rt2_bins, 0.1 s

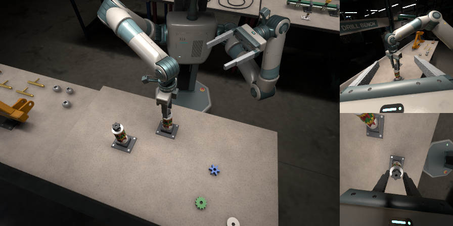R 632 -153 185, 0 0 -100, -95 32 0, 49. L 526 51 421, 34 -90 -26, -93 -36 1, 128. Base. Camera 1107 -151 872, -56 1 -83, 2 100 0

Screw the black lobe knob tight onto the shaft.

0 128 128 128 128 128 167 158 128 128 128 128 128 128 0 128 128 128
